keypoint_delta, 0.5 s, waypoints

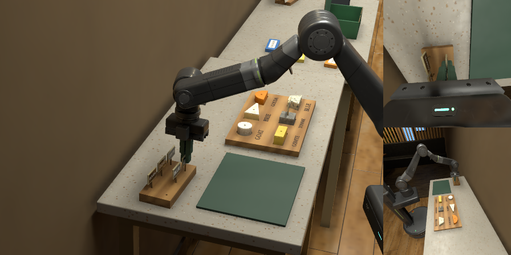R 10 924 1530, -1 100 -3, 93 0 -37, 3. Base. Camera 991, 1 48 88, 100 -3 0

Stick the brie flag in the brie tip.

R506425510505499498496499501 B500500500
